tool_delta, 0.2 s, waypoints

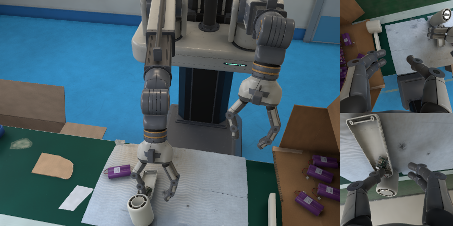R -43 706 446, -2 88 -47, 97 -9 -20, 49, tips 0 -34 145, 12 33 147, -12 33 146. L 185 539 488, -14 91 -39, -91 4 42, 45, tips 0 31 145, 12 -30 146, -12 -30 146. Camera 1503, 0 68 73, 100 1 0

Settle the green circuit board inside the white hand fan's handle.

R495503498500501500502t500497500i500500500m500500500 L501500500500500500501t500500500i500499500m500499500
